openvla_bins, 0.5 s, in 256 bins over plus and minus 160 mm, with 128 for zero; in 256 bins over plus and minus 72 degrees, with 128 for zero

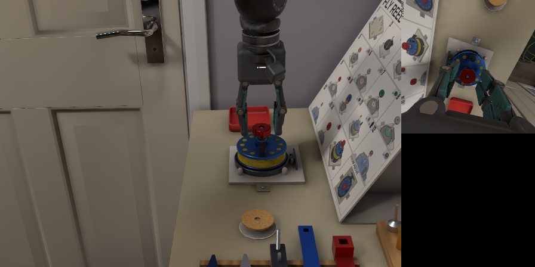R 111 -23 969, 6 88 48, -100 2 8, 48. Camera 548, -6 -88 -48

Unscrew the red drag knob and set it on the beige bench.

128 131 130 128 131 130 45
